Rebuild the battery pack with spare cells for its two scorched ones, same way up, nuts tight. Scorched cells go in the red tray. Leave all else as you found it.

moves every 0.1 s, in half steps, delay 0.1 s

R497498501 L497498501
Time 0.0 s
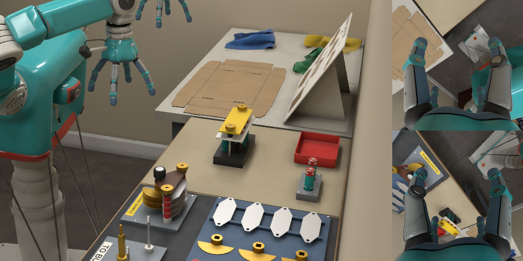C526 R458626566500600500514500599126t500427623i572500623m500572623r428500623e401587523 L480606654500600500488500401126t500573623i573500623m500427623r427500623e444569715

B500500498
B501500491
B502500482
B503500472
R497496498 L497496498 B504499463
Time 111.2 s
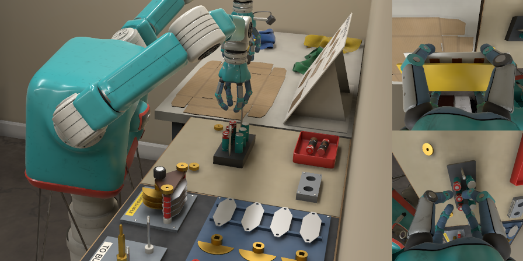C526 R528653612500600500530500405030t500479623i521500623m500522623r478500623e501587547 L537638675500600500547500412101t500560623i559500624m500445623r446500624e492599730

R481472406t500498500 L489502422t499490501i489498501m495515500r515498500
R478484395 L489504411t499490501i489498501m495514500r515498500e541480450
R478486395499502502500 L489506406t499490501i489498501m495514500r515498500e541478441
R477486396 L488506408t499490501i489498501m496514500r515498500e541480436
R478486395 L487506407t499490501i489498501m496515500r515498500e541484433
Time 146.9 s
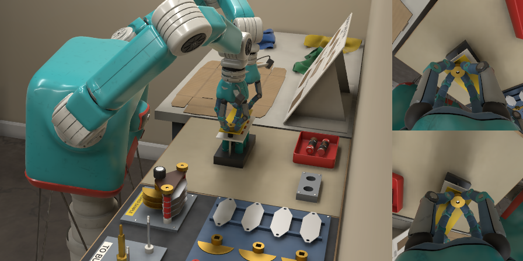C526 R525658589500600501428500570019t500483623i518500623m500515622r485500622e493577530 L536659621499600501596501471019t500516623i515500623m500484623r483500623e517593689

R497494498500612500500t500508496i489500495m499489495r511500494 L497496501500612500500t500490496i486500493m500515493r514500493
R497494498500570500500t500503499i496500499m500496499r504500499 L497496501500570500500t500496499i495500498m500505498r505500498
Rt500499500i501500500m500501500r499500500 Lt500501500i501500500m500499500r499500500
Rt500498500i502500500m500502500r498500500 Lt500502499i502500500m500498500r498500500
R497496501499492502500t500497499i503500499m500503499r497500499 L499498502500490500500t500503499i503500500m500497500r497500500
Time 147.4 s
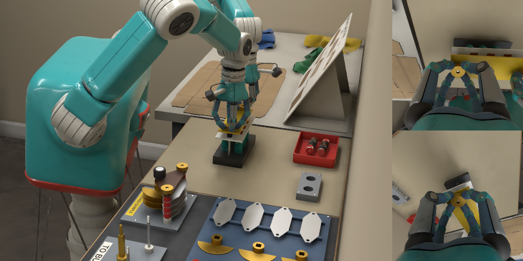C526 R525658589500600501496499600021t500482623i519500623m500517623r484500623e487572536 L536659621500600501550501413021t500517623i517500623m500483623r482500623e519597690

R497496501500450500500t500496499i504500499m500503499r496500499 L499496502500450500500t500504500i504500500m500496500r496500500
R497494501500406500500t500495500i504500500m500506500r492500500 L497494501500406500500t500507500i507500500m500494500r493500500
R498494499500384500500e524526470 L498494499500386500500t500505500r495500500e483470493
R497496501500382500500t500497501i502500501r495500501 L498496499501382498500m500496500r497500500
R497496501501380498500m500502501 L497496501501380498500
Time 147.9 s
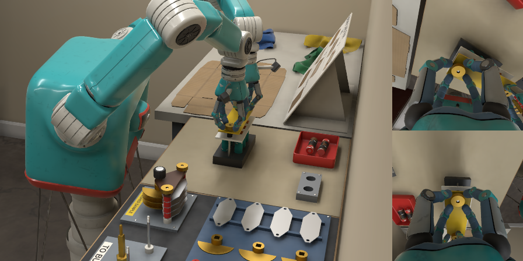C526 R525658588499600500442499581033t500476623i523500623m500522622r477500623e491575531 L536659621499600501589501454034t500524623i523500623m500477623r476500623e517594689

R497498501500380500500i501500500 L497496501501380498500
R499498502500380500500i501500500m500501500 L498498499500380500500i501500500
R499498502502382501500 L498498499500382500500e479468484
R498498499502382501500 L498498499501382498500
R498498499500382500500t500504500i496500500m500496500r504500500e518528485 L498498499501380498500t500497500i495500500m500504500r504500500
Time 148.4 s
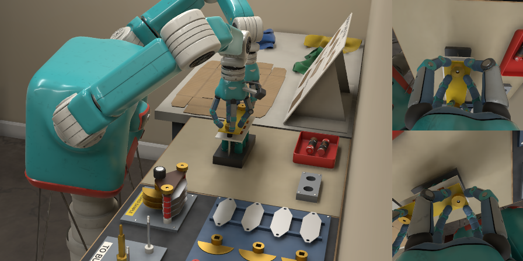C526 R525658589499600500401499484036t500475623i525500623m500525623r475500623e499585524 L536659621499600501581500559037t500525623i525500623m500475623r475500623e512586686

R497500501500380500500t500505500i495500500r505500500 L497500501500380500500t500496500m500505500r505500500
R496502502500388500500t500505500i495500500m500496500r505500500 L499500502500388500500t500496500i494500500m500505500r505500500
R497502501502430501500t500505500i495500500m500495500r505500500 L499500502501430498500t500496501i494500500m500505500r505500500
R498498499502474501500t500505500i495500500r505500500 L497498501501474498500t500496501i494500500m500505500r505500500
Rt500505500i495500500m500495500r505500500 Lt500495500i499500500m500501500r505500500
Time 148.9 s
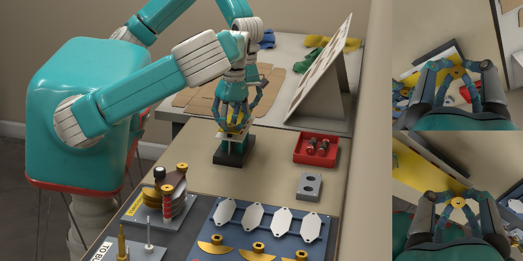C526 R524658588499600500456500410027t500480623i520500623m500520623r480500623e504592520 L536659621500600501498499600028t500521623i520500624m500479623r480500623e507579681

Rt500501500i499500500m500501500r503500500 Lt500494499i500500499m500500499r506500499
Rt500506497i491500496m500492496r508500496 Lt500494499m500500499r501500499
Rt500511494i484500492m500485492r515500492 Lt500497499i493500498m500507498r506500498
R499498502499526497500t500514492i479500488m500479489r520500488 L498498499499526502500t500493496i485500494m500515494r512500494
R500498500498574499500m500480490r519500489e487476511 L498498499499574502500t500491495i482500492m500518492r516500492
